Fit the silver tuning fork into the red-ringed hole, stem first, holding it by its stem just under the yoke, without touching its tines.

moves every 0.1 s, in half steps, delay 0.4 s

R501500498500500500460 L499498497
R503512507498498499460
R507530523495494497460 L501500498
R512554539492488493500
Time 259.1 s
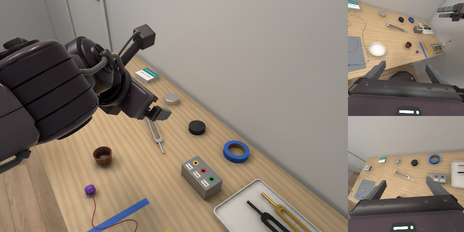C540 R486575354526566571576531443110e418545250 L380582386576564485516460410110e270533350

R516574551487482490500
R516582551482478487460
R512580547480476486460e554530539
R505572538478474487460e550524537
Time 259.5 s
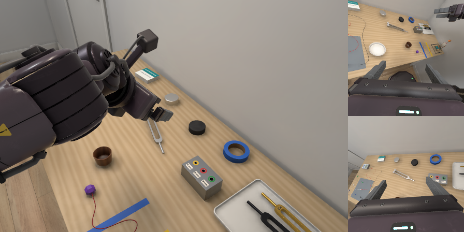C540 R488582359524567570580527446095e422549254 L380582386576564485516460410110e270533350

R502564532479474485472e553516532
R501556526480474486500e552512526
R499552521480474486500e559506521
R499548518479474485500e580492515
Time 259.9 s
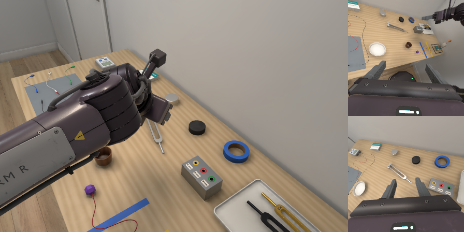C540 R491600370519575563591511460037e434555262 L381582386576564485516460410110e270533350

R500544516479474485500e595482512
R497542512479474485500e599476517
R497540510480474486500e585478525
R496536507479474488500e573480534
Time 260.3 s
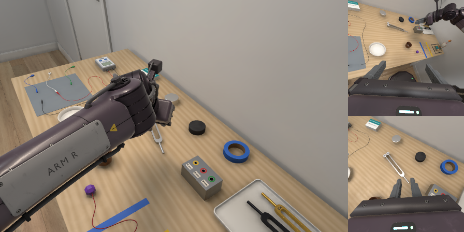C540 R491612376516583554598495479024e449556266 L380582386576564485516460410110e270533350

R493534508478472487500e571478542
R492532505479472485500e567476544
R493530503480474486500e552480545
R495526501484478488500e539484544
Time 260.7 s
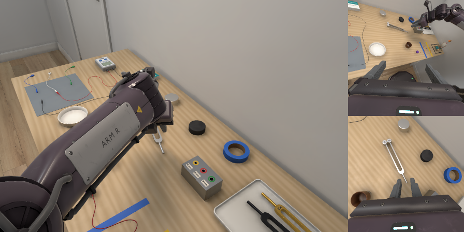C540 R490622379515589543599483501024e468551271 L381582386576564485516460410110e270533350

R496518500486482492500e525490536
R497510498490488494500
R497504498
R497500498498498499500
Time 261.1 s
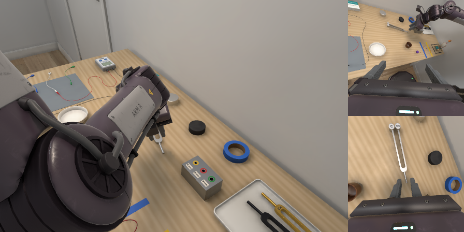C540 R489629380518593532594474523024e480546280 L381582386576564485516460410110e270533350

hold
hold
hold
hold
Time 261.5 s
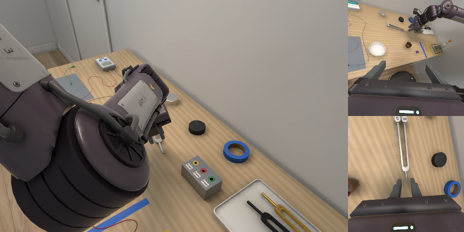C540 R489631380519594528592473530024e482545283 L381582386576564485516460410110e270533350

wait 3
R502504504489502503500
R507514509478504506500
R508520514471504506500
R506526513466504506500
R504528509468504507500
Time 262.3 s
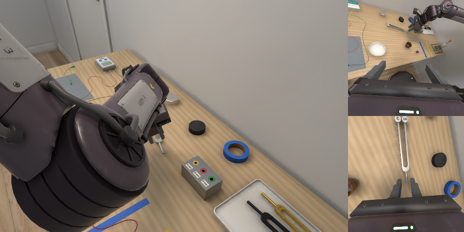C540 R489631380518595525592475530024e481547286 L381582386576564485516460410110e270533350

R502528504473502507500
R501524498479502504500
R499518497486502501500
R499510497493500500500
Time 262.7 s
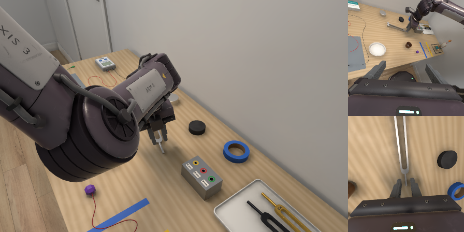C540 R491637383514599501594487532024e475552305 L381582386576564485516460410110e270533350

R499502497
R499500497
hold
hold
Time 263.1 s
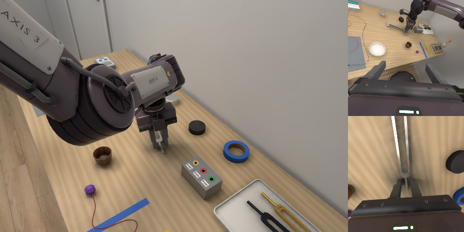C540 R491642383511599490594493532024e473552315 L381582386576564485516460410110e270532350

hold
R501502498
R501504498500500500476
hold
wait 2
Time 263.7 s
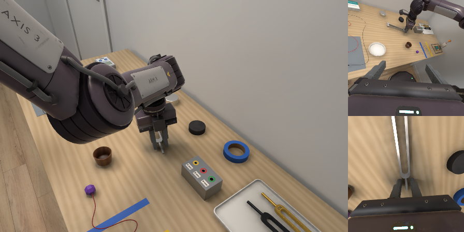C540 R491642383511599490594493532024e473552315 L381582386576564485516460410110e270532350

hold
hold
hold
hold
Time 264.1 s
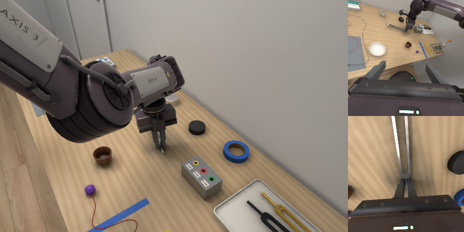C540 R491642383511599489594493532007e473552315 L380582386576564485516460410110e270533350

R501488498
R502472497504502498500e497506489
R501454494509506496500e497510470
R501444487513510494500
R504444481520516491500
R506454478525520489500
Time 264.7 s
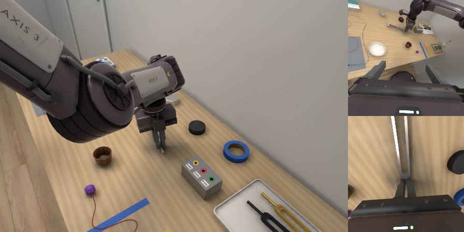C540 R492641383512599490594492532006e473552314 L381582386576564485516460410110e270533350

R509464477528520489500
R511472478529520490500
R509478477529518490500e519472416
R508480479529518490500
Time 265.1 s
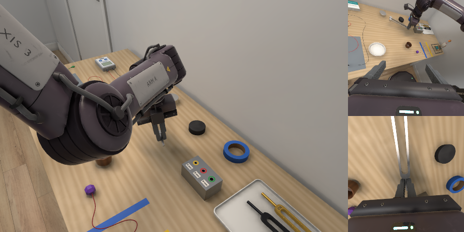C540 R492629381517599501596483521006e474553300 L381582386576564485516460410110e270533350

R508482479531518491500
R511486478530518492500
R511488478532516493500
R510488480533516492500
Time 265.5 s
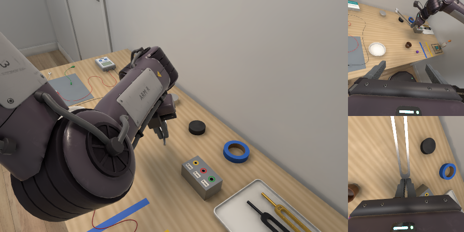C540 R495624376527595519596473502006e479547281 L381582386576564485516460410110e270533350

R512490479533516492500e515462467
R514490480533516492500e505474473
R514490480535514493500e499484478
R514492480535514493500
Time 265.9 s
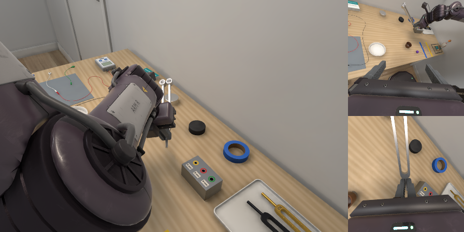C540 R497621371536586536593469482006e486535269 L381582386576564485516460410110e270533350

R515494479535514493500
R515494479535514493500
R515494479535512493500
R512496479535512493500
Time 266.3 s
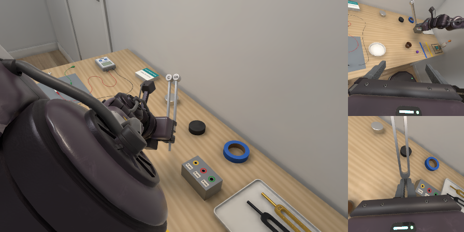C540 R500619367545573551589471464006e485531263 L381582386576564485516460410110e270533350

R512496479534510494500
R514498480534508494500
R514500480535508493500
R513500482535508493500
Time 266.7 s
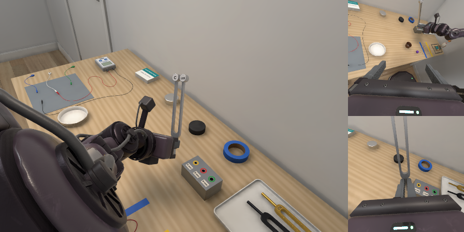C540 R503619363554555564583479449006e479535259 L381582386576564485516460410110e270533350

R509502485532508493500
R506502485526506495500
R505502487521504496500
R503502490515502498500
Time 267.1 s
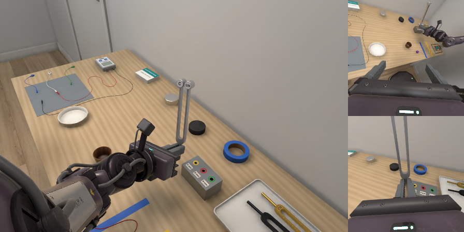C540 R506619359560535572579490439006e471541258 L381582386576564485516460410110e270533350

R501502494508502498500
hold
R501500498501500498500
hold
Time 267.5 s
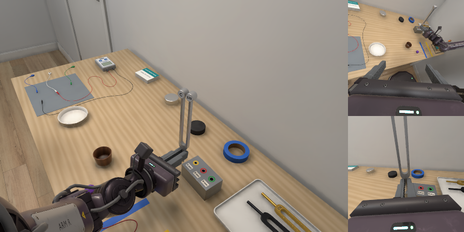C540 R508619356564518575576499435006e464547260 L381582386576564485516460410110e270533350

R498498499
hold
R501498498
R515498495
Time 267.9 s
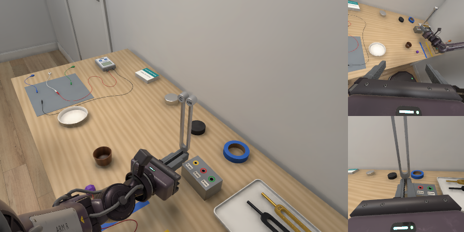C540 R509620356565516575576500435006e463548261 L381582386576564485516460410110e270533350

R529498490
R540502487
R548504486
R539506488
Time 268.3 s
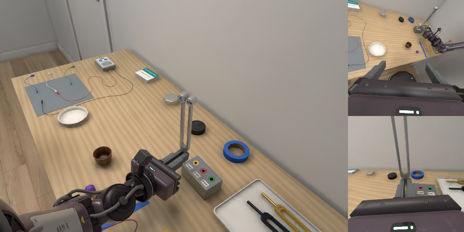C540 R510620356565516575576500434006e463548261 L381582386576564485516460410110e270533350

R528508491
R515506495500500500500
R504502498
hold
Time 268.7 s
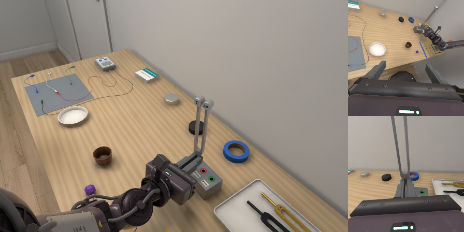C540 R519621353564516575576500435006e466547262 L381582386576564485516460410110e270533350

hold
R501502498
R501506498
R500506500
R498504499
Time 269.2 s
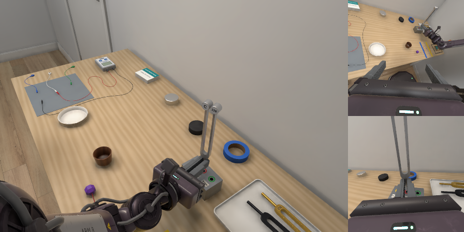C540 R521622353564516575576500435006e466547263 L381582386576564485516460410110e270533350

R498504499
R498504499
R498504499
R499506497
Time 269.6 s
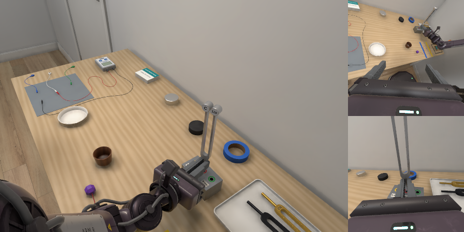C540 R521623353564516575576500435006e466548264 L381582386576564485516460410110e270533350

hold
hold
hold
hold
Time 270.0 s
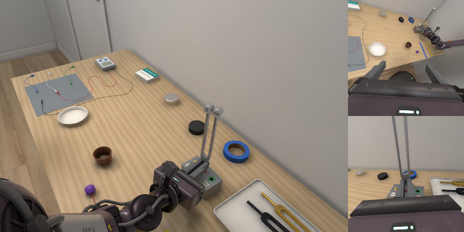C540 R521625353564516575576500435006e465549265 L381582386576564485516460410110e270533350

hold
R498498499500500500514
hold
hold
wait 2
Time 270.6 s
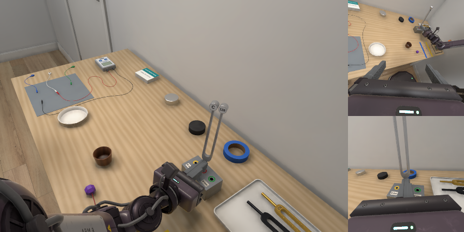C540 R521625353564516575576500435000e465549265 L381582386576564485516460410110e270533350

hold
hold
hold
R503502502496500502500
